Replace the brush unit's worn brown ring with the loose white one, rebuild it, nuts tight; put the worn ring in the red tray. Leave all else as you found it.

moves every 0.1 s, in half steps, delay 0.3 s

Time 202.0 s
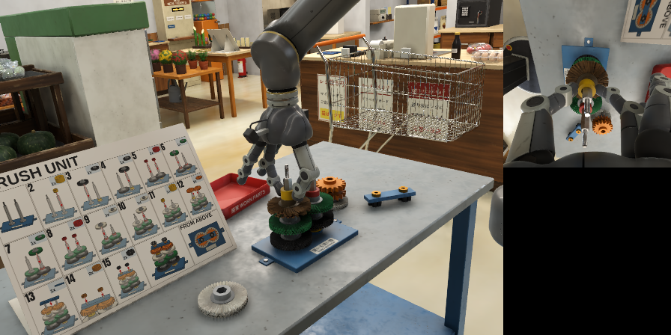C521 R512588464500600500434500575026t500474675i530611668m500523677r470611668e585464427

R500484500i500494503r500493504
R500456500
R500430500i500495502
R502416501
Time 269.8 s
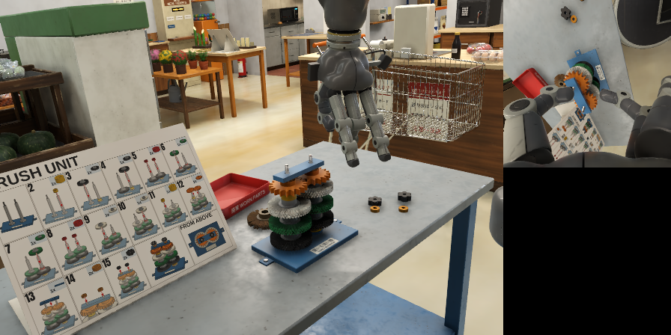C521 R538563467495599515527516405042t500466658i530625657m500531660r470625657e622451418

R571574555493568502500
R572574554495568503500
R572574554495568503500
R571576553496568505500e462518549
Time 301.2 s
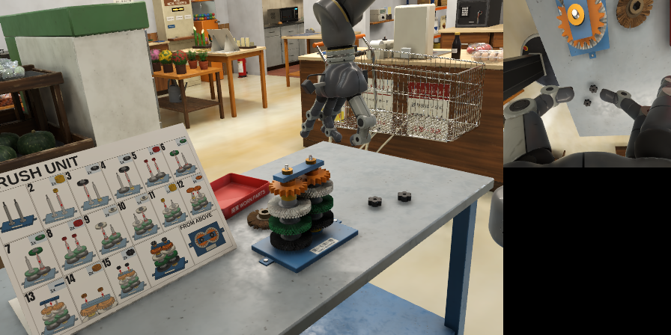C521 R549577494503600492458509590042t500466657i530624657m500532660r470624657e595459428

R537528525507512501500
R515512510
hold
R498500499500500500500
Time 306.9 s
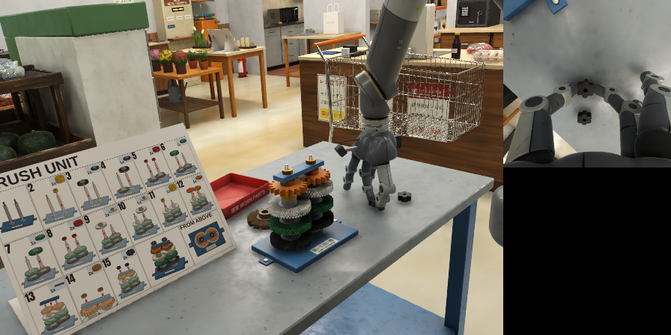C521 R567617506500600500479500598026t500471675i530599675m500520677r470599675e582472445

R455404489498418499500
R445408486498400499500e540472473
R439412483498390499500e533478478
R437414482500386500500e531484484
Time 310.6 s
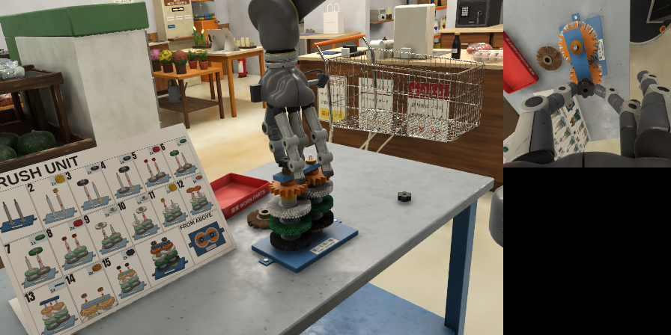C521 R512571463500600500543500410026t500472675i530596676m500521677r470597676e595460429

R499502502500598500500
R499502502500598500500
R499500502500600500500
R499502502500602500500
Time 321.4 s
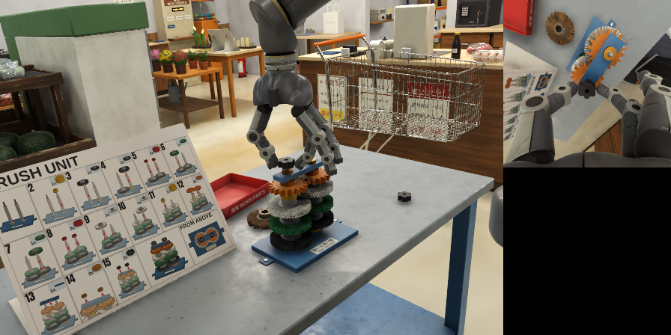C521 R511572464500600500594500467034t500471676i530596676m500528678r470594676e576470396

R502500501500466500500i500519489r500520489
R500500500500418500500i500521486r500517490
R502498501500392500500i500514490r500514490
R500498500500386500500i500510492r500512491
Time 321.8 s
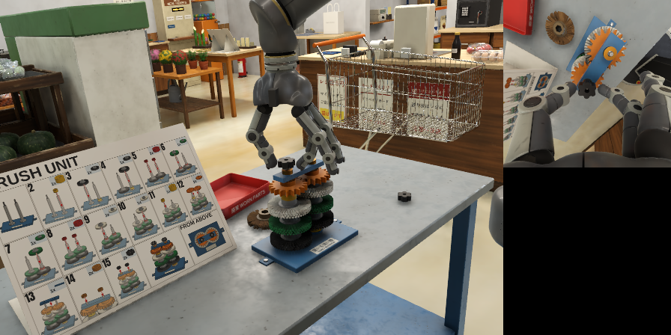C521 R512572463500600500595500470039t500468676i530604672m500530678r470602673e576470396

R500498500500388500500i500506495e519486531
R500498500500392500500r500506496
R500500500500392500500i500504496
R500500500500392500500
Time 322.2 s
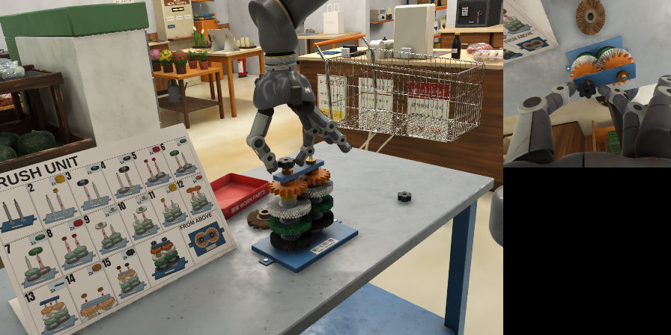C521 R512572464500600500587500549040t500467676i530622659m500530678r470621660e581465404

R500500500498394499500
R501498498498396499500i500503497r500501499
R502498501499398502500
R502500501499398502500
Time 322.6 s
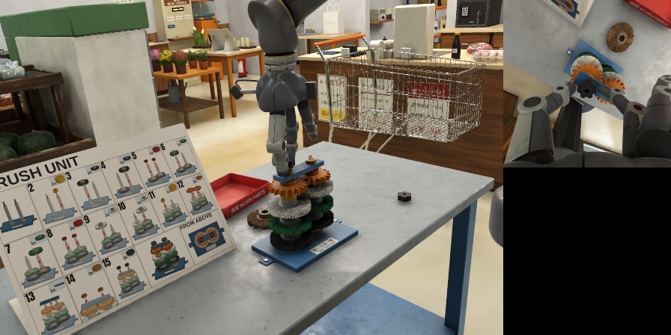C521 R512572464500600501532500595040t500467676i530622660m500530678r470624658e585463411

R500500500500398500500r500502498
R500500500500398500500i500503497e505498512
R500500500500398500500
R500500500500396500500
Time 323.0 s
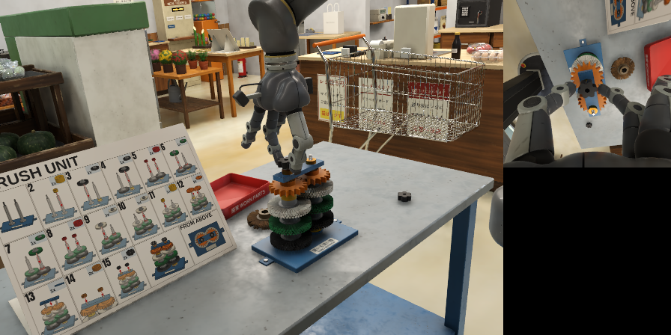C521 R512572464500600500446500584040t500467676i530621661m500530678r470623659e588461416

R502500501500396500500i500503497
R502498501500398500500
R500498500500398500500i500503497
R500500500500398500500i500503497
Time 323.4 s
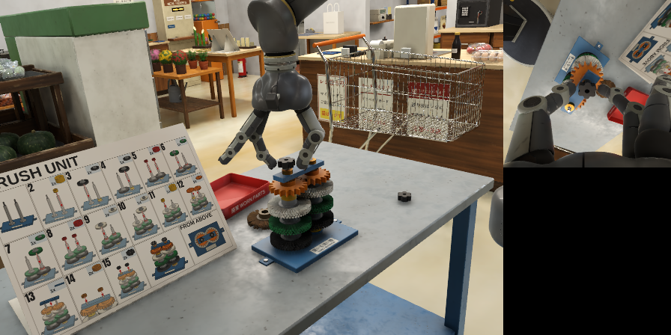C521 R511572463500600500405500530040t500467676i530620661m500530678r470623659e590461420

R500500500500398500500i500503497
R500500500500396500500i500503497
R500500500500396500500e502500510
R500500500500398500500i500505496
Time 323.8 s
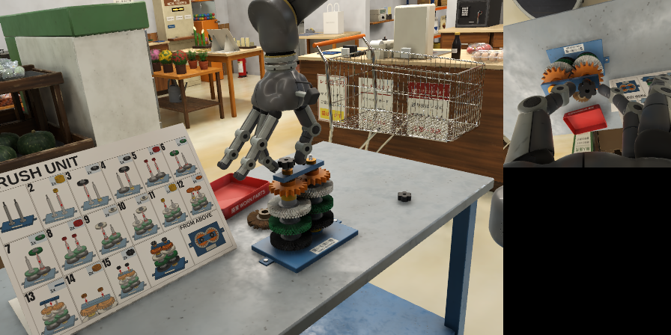C521 R512572464500600500412500453040t500467676i530618663m500530678r470623659e592460424

R500500500500398500500
R502500501500402500500i500505496
R502500501500438500500i500505496
R500500500500478500500i500504496
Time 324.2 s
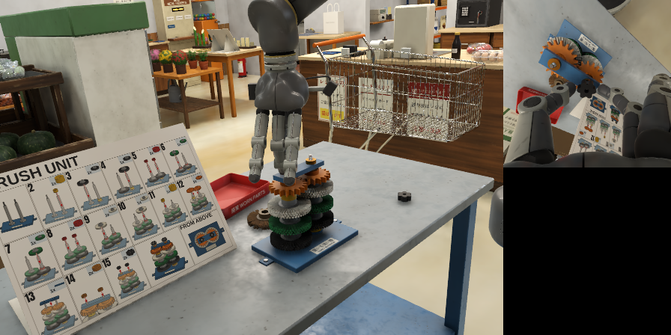C521 R511572463500600500482500402040t500467676i530617664m500530678r470623659e593460427

hold
Ri500504496
Rt500504500i500504496m500497500r500502498
Rt500506500i500504496m500495500
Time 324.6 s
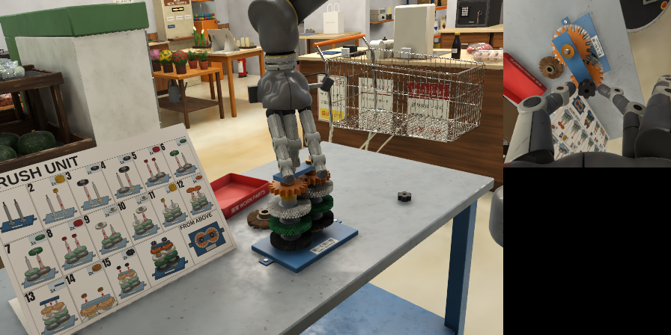C521 R512572463500600500520500402040t500467676i530622660m500530678r470623659e594460429

hold
Rt500506500m500495500
Rt500502500m500495500
Rm500499500
Rt500506498i500504497m500492498r500501499
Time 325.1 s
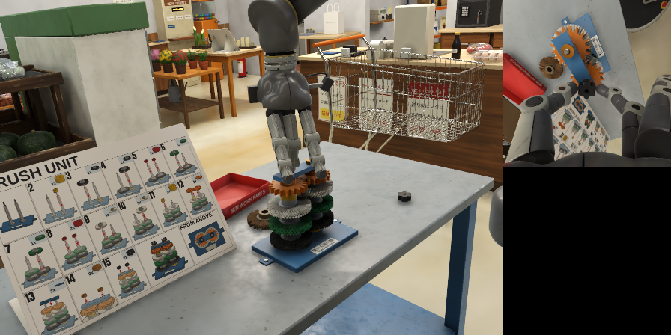C521 R512572463500600500520500402032t500472676i530620661m500526678r470622659e594460429

Rt500512496i500499500m500484494r500498502
Rt500516494i500495504m500478491r500494505
Ri500492506r500492506
R500498500500504500500t500516495i500492506m500478492r500492506
R500498500500540500500t500515495i500492506r500494504
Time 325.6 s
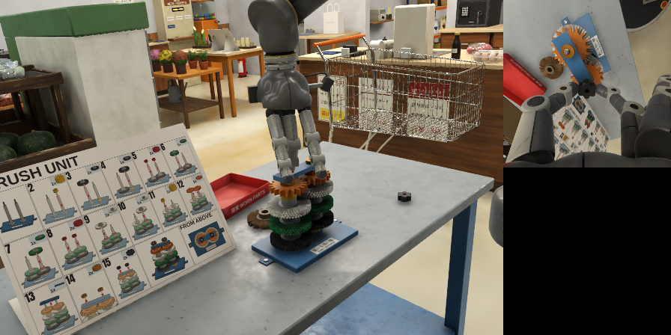C521 R512572463500600500519500402027t500473676i530621660m500524678r470621661e594460429

R500498500500580500500i500492505r500498501
R500498500501598498500i500492505
R500498500500604500500
R500498500500604500500i500493504r500504498e492500478
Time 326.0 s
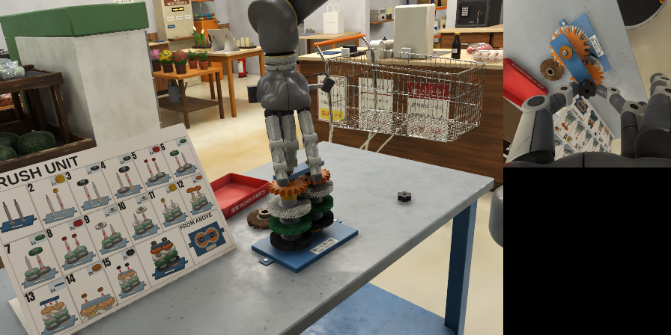C521 R512572464500600500506500400026t500475676i530612667m500524678r470608670e594460429

R500498500500604500500
R500498500501604498500
R500498500500602500500i500497501
R500500500500602500500i500497501r500499500
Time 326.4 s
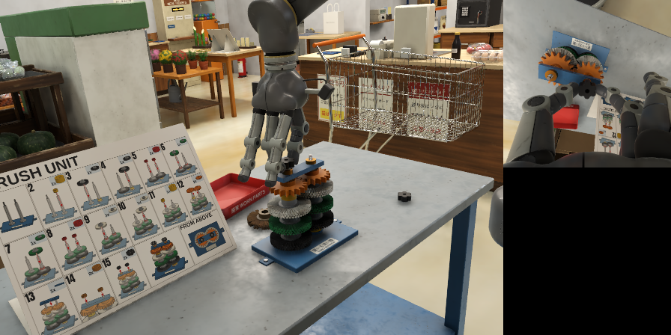C521 R512572464500600499435500424026t500475676i530604672m500524678r470604673e592460425

R500498500500604500500
R500498500501604498500i500496501r500497502
R502500501501602498500i500497501r500495503e491502477
R502500501500602500500
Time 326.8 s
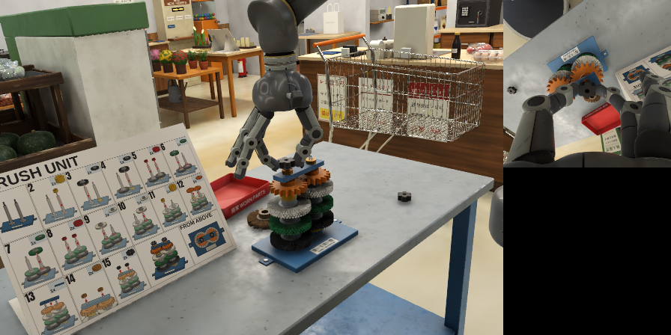C521 R512572463500600500400500494026t500475676i530598675m500524678r470607671e591461422

R502498501500602500500r500498501
R502498501500602500500r500499500
R500500500500604500500
R502500501500604500500r500498501e487506474
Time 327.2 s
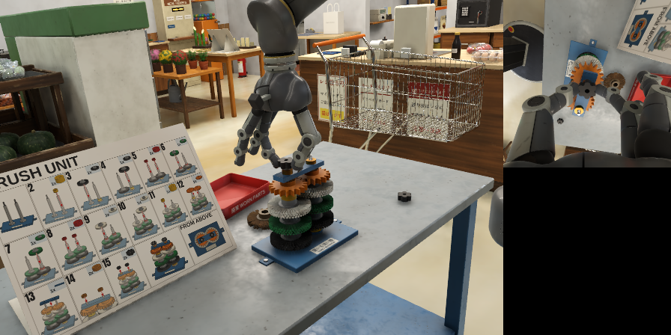C521 R511572463500600500426500567026t500475676i530595676m500524678r470603673e589461418

R502498501500604500500r500496502
R501500498501606498500
R503500500500608500500
R503500500500608500500
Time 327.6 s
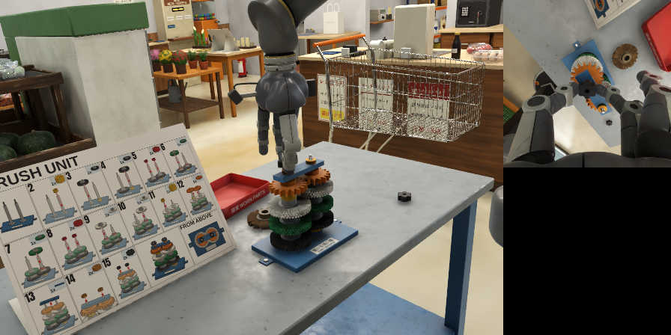C521 R511572464500600500496500600026t500474676i530595676m500523678r470601674e586462413

R503500500500608500500e479516465
R500500500500610500500r500498500
R501500498500612500500
R503500500500614500500r500498501
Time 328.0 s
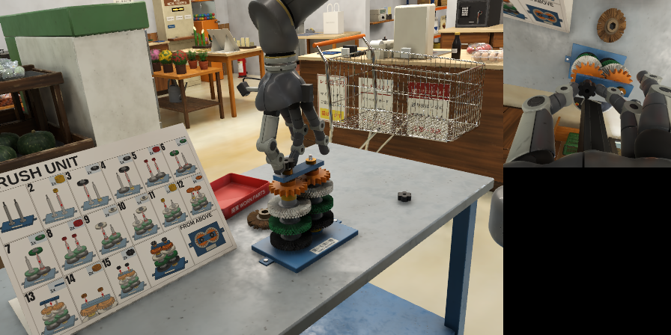C521 R511572464500600500563500578026t500474676i530595676m500523678r470598675e583464408

R501500498500602500500
R500500500500560500500
hold
hold
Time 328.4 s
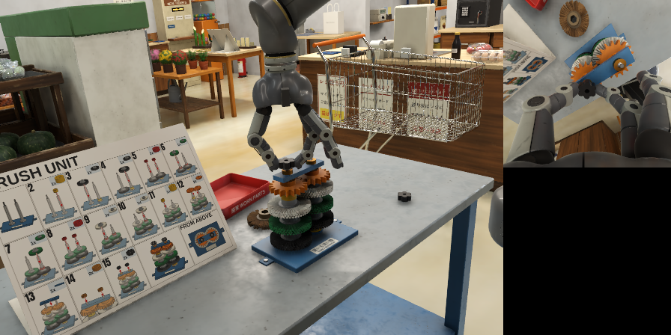C521 R512572464500600500600500493026t500474676i530595676m500523678r470596676e578468399

Rt500514495m500479492r500499500
R501498498500500500500t500507498m500490497
Rt500499500m500500501r500501500
Rt500498500m500502500r500501500
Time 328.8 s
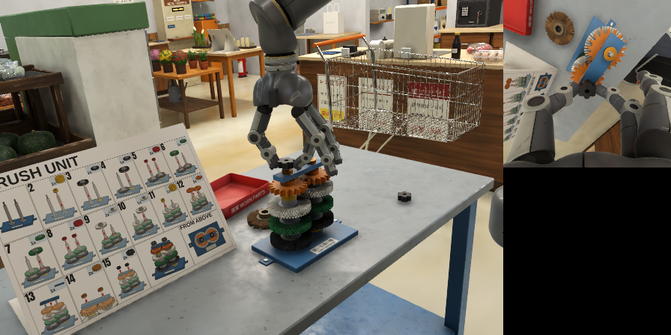C521 R511572464500600500594500466026t500474676i530595676m500523678r470595676e576470396

R500500500t500498500m500503500
Rt500497499m500504499
Rt500495500i500510495m500505500r500509495
Rt500496500i500517491r500516491
Ri500517491r500521487
Ri500516489r500519487
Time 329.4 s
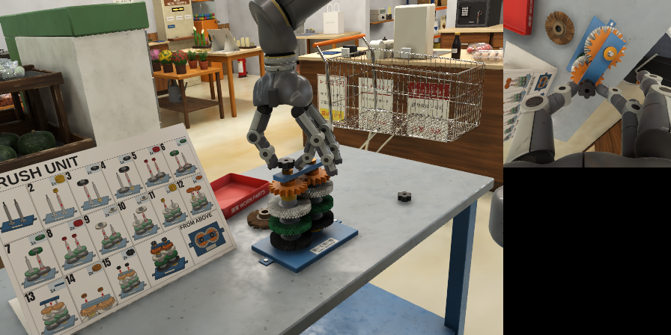C521 R511572464500600500594500466033t500471676i530595676m500527678r470596676e576470396

Ri500514489r500513490
R500500500500470500500i500511491r500508493
R500500500500422500500
R502498501500394500500r500503497
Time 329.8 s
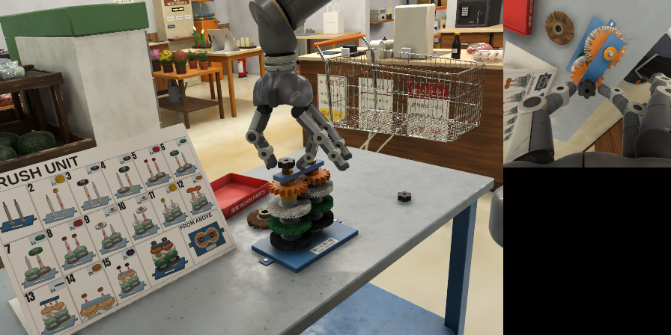C521 R511572464500600500594500466039t500468676i530615665m500530678r470618663e576470396

R502498501500386500500i500502499
R500498500500388500500
R500500500500390500500
R500500500500392500500e515488525
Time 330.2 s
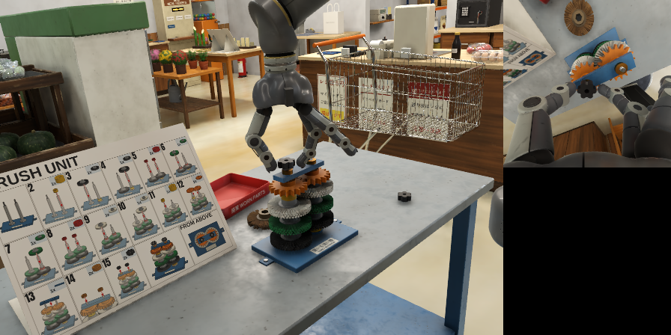C521 R512572464500600500596500526039t500468676i530624658m500530678r470624657e580467402

R500498500500392500500
R501500498498394499500
R502500501498396499500
R502498501499396502500
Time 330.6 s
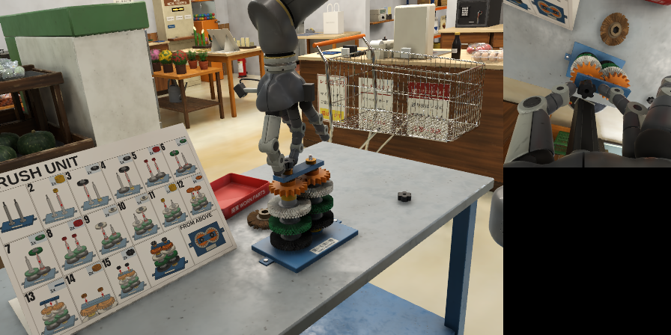C521 R511572464500600500544500590039t500468676i530625657m500530678r470625657e584463409

R500498500499398502500
R500500500500398500500
R500500500500398500500e507498514
R501500498500398500500
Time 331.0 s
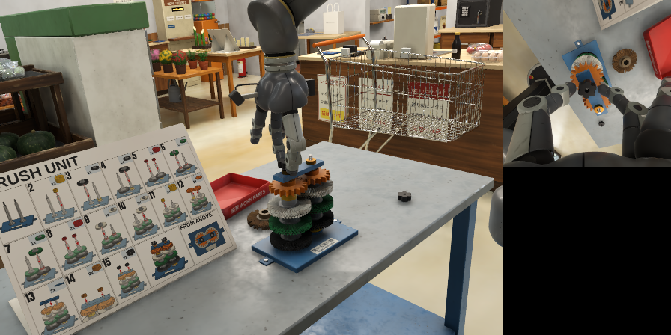C521 R512572464500600500474500597039t500468676i530625657m500530678r470625657e587462415

R501500498500398500500
R502500501500398500500
R500500503500396500500
R500500500500396500500
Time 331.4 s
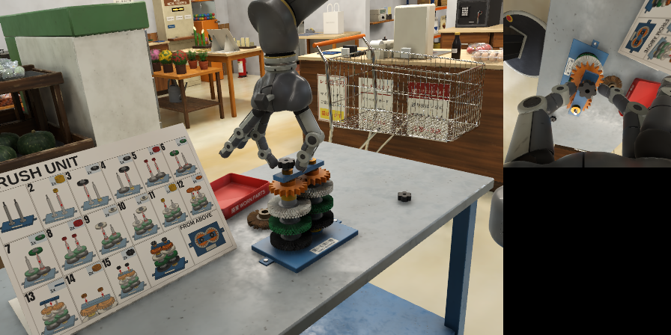C521 R512572463500600500409500541039t500468676i530625657m500530678r470625657e590461419

R500498500500398500500
R500500500500398500500
R500500500500398500500e502500510
R502500501501396498500
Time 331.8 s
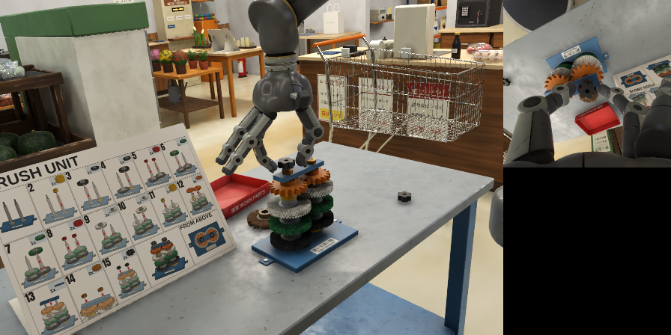C521 R512572463500600500407500463039t500468676i530625657m500530678r470625657e592460423

R500500500500396500500
R500500500498400499500
R500500503500402500500
R500500500500432500500
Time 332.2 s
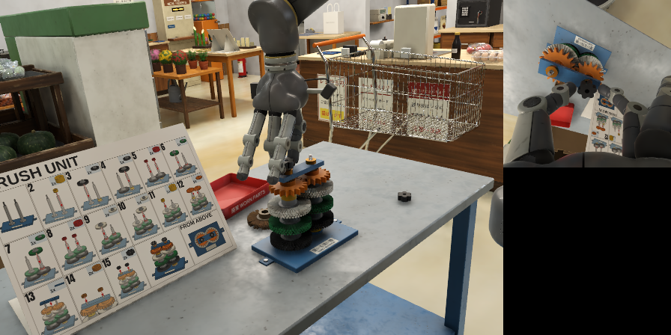C521 R512572463500600500462500408039t500468676i530625657m500530678r470625657e593460426

R500500500500474500500
R500500500500496500500
hold
Rt500502500m500498500
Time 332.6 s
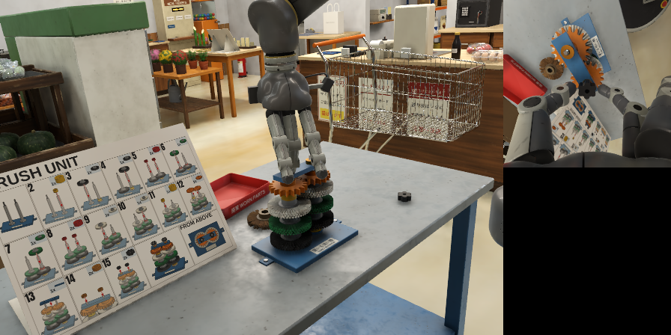C521 R512572464500600500520500402039t500468676i530625657m500530678r470625657e594460430

Rt500505500m500495500
hold
Rt500505500m500495500
Rt500505500m500495500
Rt500501500m500495500
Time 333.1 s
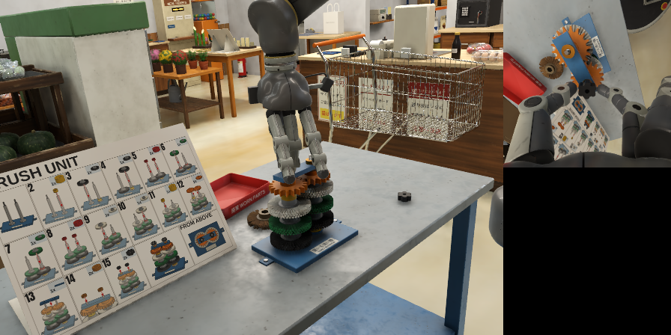C521 R512572464500600500521500402034t500470676i530625657m500528678r470625657e594460430

Rt500504499i500499501m500493498r500499502
Rt500509497i500495504m500485495r500494505
Rt500515495i500492507m500478491r500493506
Rr500490508
Rt500515495i500492506m500478492r500493505
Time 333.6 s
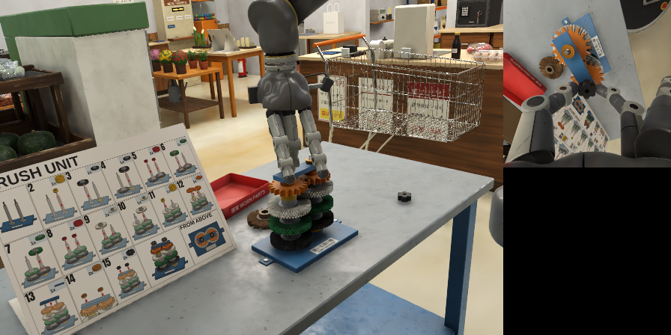C521 R512572463500600500520500402028t500473676i530624657m500524678r470625657e594460430

R500498500500532500500i500492506r500496503
R500498500500574500500i500492506r500498501
R500500500500598500500i500492505
R500500500500604500500e491500480
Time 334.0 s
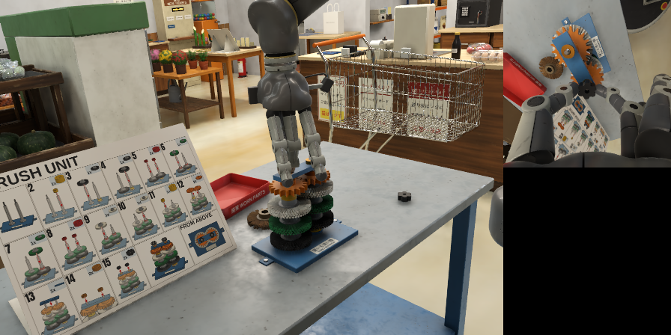C521 R512572464500600500517500402026t500474676i530615665m500523678r470609670e594460430

R500498500500604500500i500497502r500503498
R500498500500602500500i500496502
R500500500500604500500
R500500500500604500500
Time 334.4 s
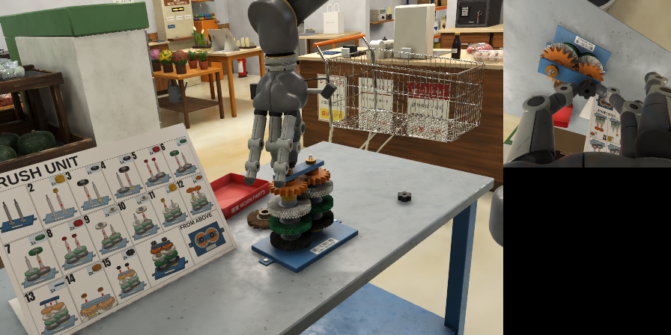C521 R512572463500600500446500416026t500474676i530606671m500523678r470603673e593460427

R502498501500602500500i500496502m500478491
R502500501501602498500
R502500501501604498500i500496502r500503498e488504477
R502498501500604500500
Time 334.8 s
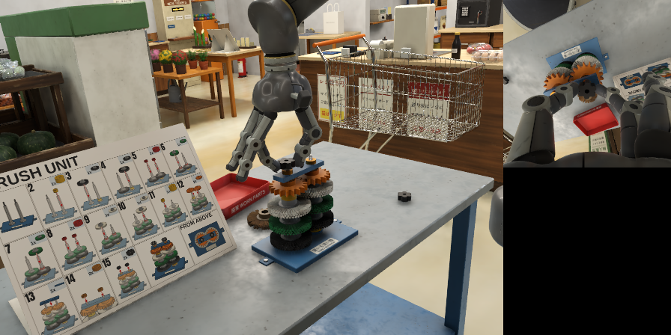C521 R512572463500600500405500470026t500474676i530602673m500523678r470605672e591460424

R502500501500602500500
R502500501500604500500i500498501
R502500501500604500500
R502500501500604500500
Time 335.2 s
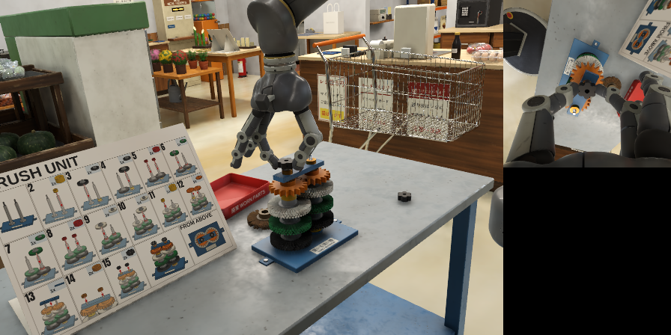C521 R511572463500600500416500555026t500474676i530598675m500523678r470605672e589461419

R503500500500604500500e487506474
R503500500500604500500
R503500500500606500500
R503500500500608500500
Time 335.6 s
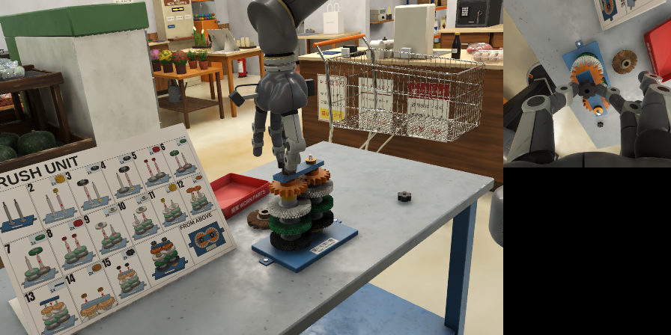C521 R511572464500600500481500598026t500474676i530597676m500523678r470605672e587462416

R503500500501610498500
R501500498501608498500e479514465
R501500498500608500500
R503500500500608500500
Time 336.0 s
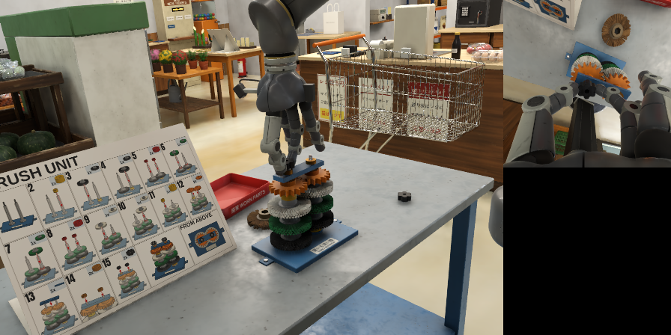C521 R511572464500600500551500586026t500474676i530597676m500523678r470605672e585463410

R501500498500604500500
R501500498500566500500
R501500498500524500500
hold
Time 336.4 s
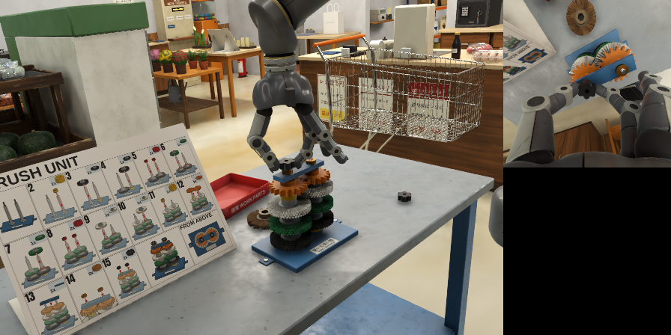C521 R511572464500600500599500510026t500474676i530597676m500523678r470605672e580466403

hold
Rt500512496i500499500m500482494
Rt500505499m500493498r500501499
Rt500499500i500501500m500501500r500501500
Rt500498500i500501500m500502500r500501500
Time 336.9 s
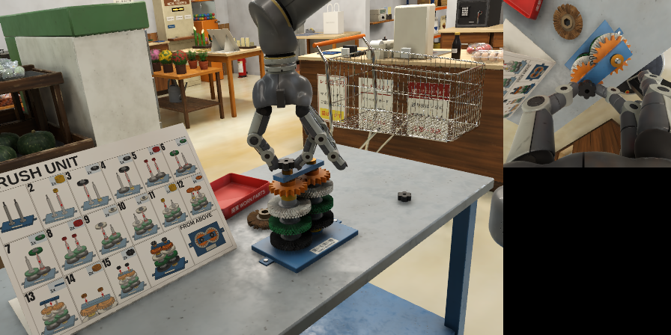C521 R512572464500600500599500490026t500474676i530596676m500523678r470605672e578468400

Rt500497500m500503500
Rt500496500m500504500
Rt500495500i500512493m500505500r500508494
Ri500516491r500512492
Rt500498500i500516490r500517487
